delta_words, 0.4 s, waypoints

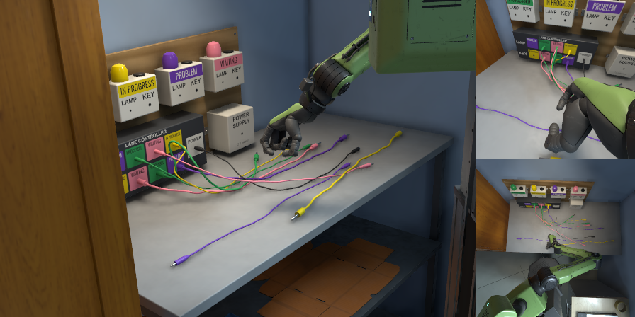R 65 492 1270, -23 88 -41, -70 15 70, 16, tips 17 25 106, 17 69 108, 7 44 74, -10 41 66. Base. Camera 1455, -2 36 93, 100 6 0

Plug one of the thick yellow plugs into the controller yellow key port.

R right 72 down 106 away 18 tipaway 8 ccw 14 close 1t500500500i500500500m500500499r500500500 B500500500
